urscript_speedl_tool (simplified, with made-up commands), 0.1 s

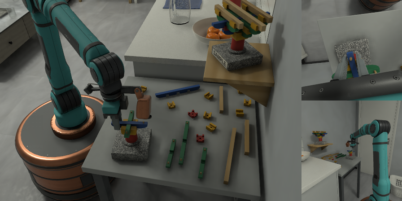R -159 685 713, 0 100 0, 12 0 99, 23. Base. Camera 805, -4 64 77, 100 7 0

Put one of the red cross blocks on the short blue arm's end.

speedl(in_tool([-0.007, -0.001, -0.076, 0.00, 0.00, 0.00]), a=5)
rq_move(189)
set_base([0.000, 0.000, 0.00])
